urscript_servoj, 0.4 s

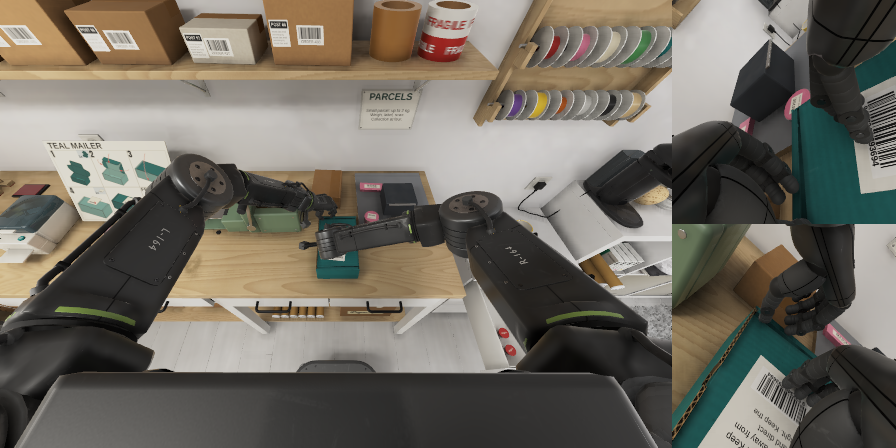R joints 69 10 -114 86 28 -73 109, 503 4 947, 2 -4 -100, 99 -15 3, 81, tips 14 -7 104, 18 86 105, 2 86 105, -10 86 102, -23 84 88. L joints 83 7 -145 55 26 13 72, 612 34 949, 16 0 -99, -42 90 -7, 20, tips 13 -23 104, 18 -55 105, 3 -55 105, -11 -56 103, -23 -58 92. Torso joints 925. Base. Head 0 54. Camera 124 0 1585, 58 0 -81, 0 -100 0
servoj([1.2049, 0.1771, -1.9868, 1.4976, 0.4953, -1.2689, 1.9081]) # right
rq_move(0) # right
set_thumb([0.014, -0.007, 0.104]) # right
set_index([0.018, 0.086, 0.105]) # right
set_middle([0.002, 0.086, 0.105]) # right
set_ring([-0.010, 0.086, 0.102]) # right
set_little([-0.023, 0.084, 0.088]) # right
servoj([1.4490, 0.1214, -2.5300, 0.9589, 0.4475, 0.2182, 1.2518]) # left
rq_move(193) # left
set_thumb([0.013, -0.023, 0.104]) # left
set_index([0.018, -0.055, 0.105]) # left
set_middle([0.003, -0.055, 0.105]) # left
set_ring([-0.011, -0.056, 0.103]) # left
set_little([-0.023, -0.058, 0.092]) # left
set_torso([0.925])
set_base([0.000, 0.000, 0.0000])
set_head([0.0016, 0.9499])

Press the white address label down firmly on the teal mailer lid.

servoj([1.2321, 0.2308, -2.0194, 1.5371, 0.4714, -1.1136, 1.7752]) # right
rq_move(3) # right
set_thumb([0.012, -0.006, 0.104]) # right
set_middle([0.005, 0.086, 0.105]) # right
set_little([-0.023, 0.085, 0.087]) # right
servoj([1.4412, 0.1114, -2.5411, 0.9417, 0.4487, 0.2268, 1.2606]) # left
rq_move(186) # left
set_thumb([0.013, -0.023, 0.105]) # left
set_index([0.018, -0.058, 0.106]) # left
set_middle([0.004, -0.055, 0.105]) # left
set_base([0.000, 0.000, 0.0001])
